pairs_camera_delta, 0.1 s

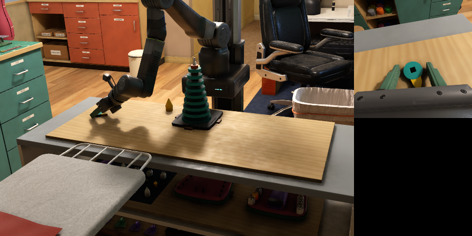R -326 -24 1758, -65 44 62, 51 -36 78, 56. Base. Camera 662, -5 -92 -38

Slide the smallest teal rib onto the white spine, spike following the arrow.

position x=-1 y=-1 z=+0 rotation rx=-0.1 ry=+0.1 rz=-0.2 grip=-40 | base forward=+0 left=+0 turn_left=+0.0
